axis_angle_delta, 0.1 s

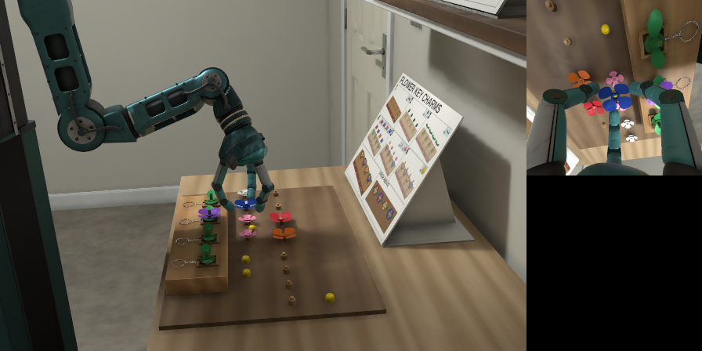R 409 80 96, 0 1 -100, -87 50 0, 52, tips 0 -34 152, 30 17 152, -29 17 153. Base. Camera 707 -1031 592, -21 91 -36, 98 21 -5

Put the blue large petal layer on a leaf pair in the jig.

position: -1.2 -5.6 -0.1; rotation: -1.00 -0.06 -0.06 0.3; gripper: 3.6; thumb: 0.0 0.2 -0.1; index: -0.1 -0.1 -0.1; middle: 0.2 -0.1 -0.1
